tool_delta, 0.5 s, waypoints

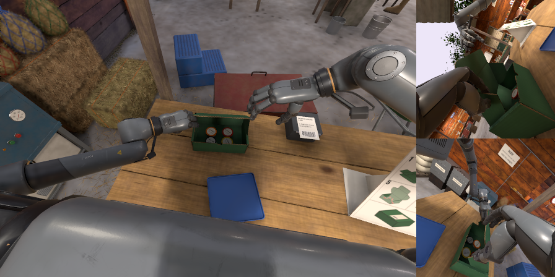R 169 363 289, -23 97 3, -96 -23 14, 68, tips 16 6 123, 27 88 125, 6 93 124, -17 93 121. L -51 499 364, 48 70 52, -82 57 -1, 0, tips 15 -38 122, 24 -51 123, 6 -45 63, -14 -43 56. Base. Head 9 59. Camera 635, 0 86 52, 100 0 0

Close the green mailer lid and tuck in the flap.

R512603531519501499460t500520500i498481500m500477500r502477500 L501501503500501499500t507491498i499511495m500500500r500500500 B500500500
